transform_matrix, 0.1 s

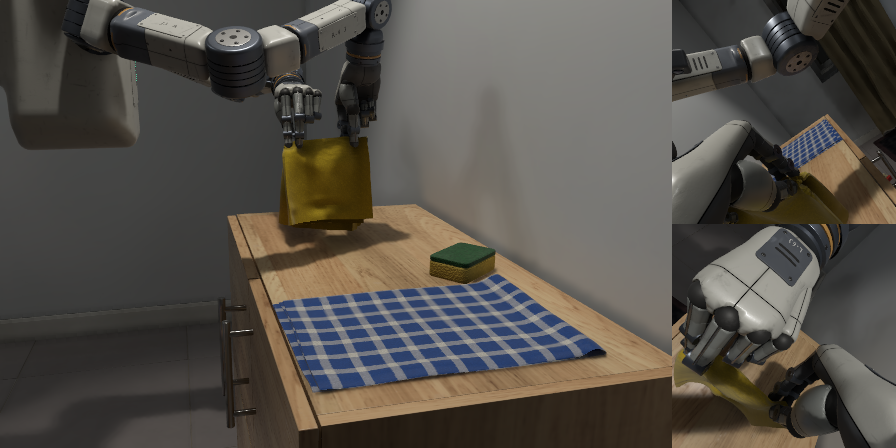R 474 -218 176, -1 -33 -94, 1 94 -33, 0, tips 15 37 125, 24 50 125, 6 51 125, -10 42 56, -22 42 51. L 368 -215 177, -2 -54 -84, 0 84 -54, 0, tips 14 -39 125, 24 -50 126, 6 -52 126, -11 -43 56, -22 -41 51. Camera 180 -1264 309, 24 94 -25, 97 -24 0
right matrix: -1.000 0.014 -0.006 0.474 0.015 0.944 -0.331 -0.218 0.001 -0.331 -0.944 0.176; gripper: 0.000; thumb: 0.015 0.037 0.125; index: 0.024 0.050 0.125; middle: 0.006 0.051 0.125; ring: -0.010 0.042 0.056; little: -0.022 0.042 0.051
left matrix: -1.000 -0.004 -0.015 0.368 0.005 0.843 -0.537 -0.215 0.015 -0.537 -0.843 0.177; gripper: 0.000; thumb: 0.014 -0.039 0.125; index: 0.024 -0.050 0.126; middle: 0.006 -0.052 0.126; ring: -0.011 -0.043 0.056; little: -0.022 -0.041 0.051

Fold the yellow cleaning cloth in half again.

right matrix: -1.000 0.014 0.001 0.474 0.013 0.939 -0.344 -0.217 -0.006 -0.343 -0.939 0.175; thumb: 0.017 0.055 0.119; index: 0.021 0.041 0.121; middle: 0.005 0.044 0.121
left matrix: -1.000 -0.005 -0.019 0.368 0.006 0.830 -0.558 -0.215 0.019 -0.558 -0.829 0.176; thumb: 0.016 -0.057 0.118; index: 0.022 -0.043 0.123; middle: 0.005 -0.044 0.122; ring: -0.011 -0.042 0.056; little: -0.021 -0.041 0.052
